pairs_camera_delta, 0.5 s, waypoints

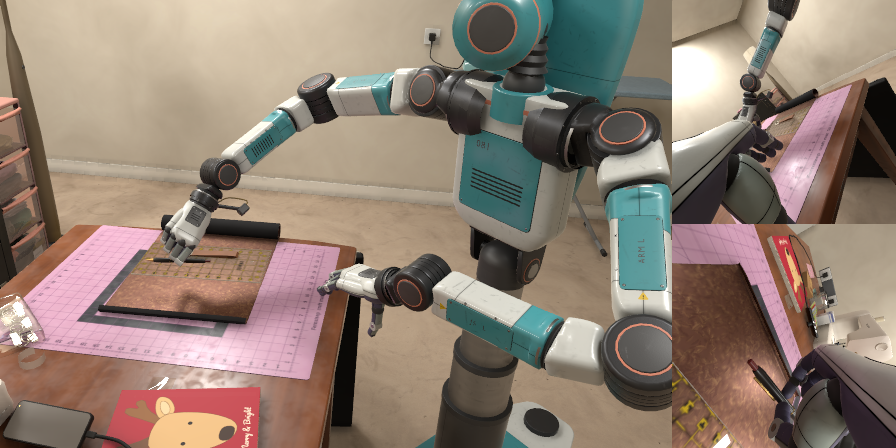R -354 85 1275, -53 75 40, -4 44 -89, 0, tips 17 37 104, 20 57 103, 7 33 74, -8 29 67, -17 31 59. L 32 157 1080, -26 72 64, 62 64 -46, 93, tips 15 9 122, 21 -103 119, 4 -105 123, -13 -106 119, -28 -102 98. Camera 1478, 4 -89 -45

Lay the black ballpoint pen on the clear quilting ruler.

R: position x=+25 y=+1 z=+76 rotation rx=+0.0 ry=+0.8 rz=+0.7 grip=+1 thumb thumb_x=+1 thumb_y=+2 thumb_z=-2 index index_x=+0 index_y=-3 index_z=-1 middle middle_x=+0 middle_y=+0 middle_z=+0 ring ring_x=+0 ring_y=+0 ring_z=-2 little little_x=+1 little_y=+0 little_z=+1 | L: position x=+0 y=+0 z=+0 thumb thumb_x=+0 thumb_y=+0 thumb_z=+0
